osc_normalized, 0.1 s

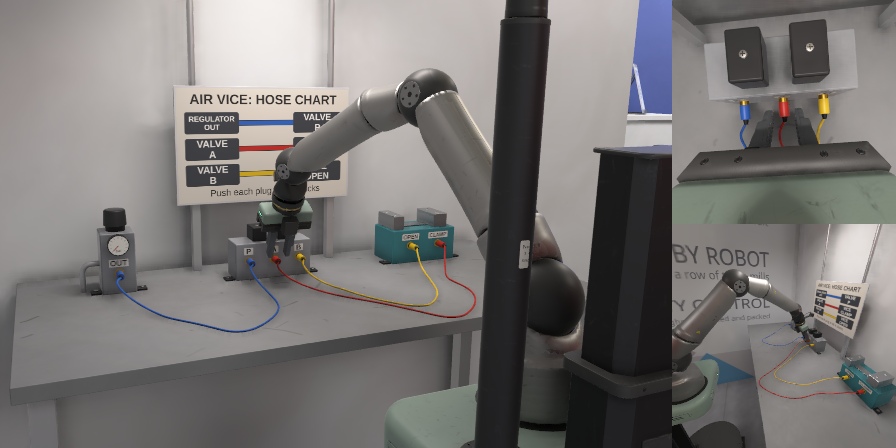R 710 160 71, 43 0 -90, 0 -100 0, 29. Base. Camera -667 639 438, 89 -40 -20, -41 -91 2

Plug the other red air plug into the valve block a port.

[-0.082, -0.013, 0.090, 0.000, 0.000, 0.000, 0.10, 0.000, 0.000, 0.000]
